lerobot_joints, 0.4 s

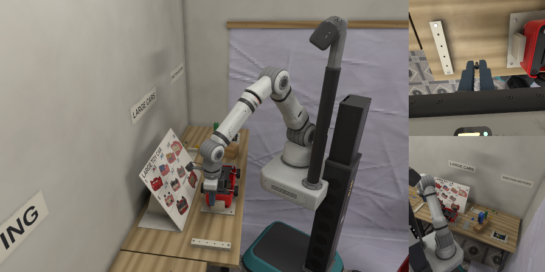R joints -80 34 93 0 52 50, 159 575 143, 0 0 -100, 50 -87 0, 8. Torso joints 482. Camera -390 1251 867, 58 -68 -45, -76 -64 -2
{"j1.pos": -79.9, "j2.pos": 34.2, "j3.pos": 92.7, "j4.pos": 0.2, "j5.pos": 52.5, "j6.pos": 49.6, "grip.pos": 7, "t1.pos": 481.7}

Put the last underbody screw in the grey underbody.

{"j1.pos": -76.2, "j2.pos": 23.4, "j3.pos": 111.6, "j4.pos": 0.2, "j5.pos": 44.6, "j6.pos": 46.0, "grip.pos": 5, "t1.pos": 481.7}
